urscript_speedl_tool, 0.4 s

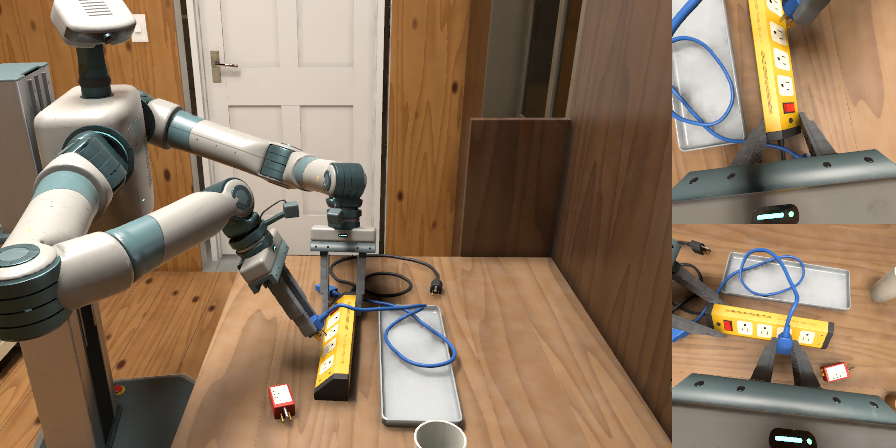R -52 585 902, 50 87 -4, -7 0 -100, 26. L 8 647 1048, -3 95 -31, -100 0 8, 56. Camera 666, 0 40 92, 100 1 0

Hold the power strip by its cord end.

speedl(in_tool([-0.009, -0.001, 0.014, 0.00, 0.00, 0.00]), a=5) # right
rq_move(255) # right
speedl(in_tool([0.000, 0.000, 0.000, 0.00, 0.00, 0.00]), a=5) # left
rq_move(164) # left
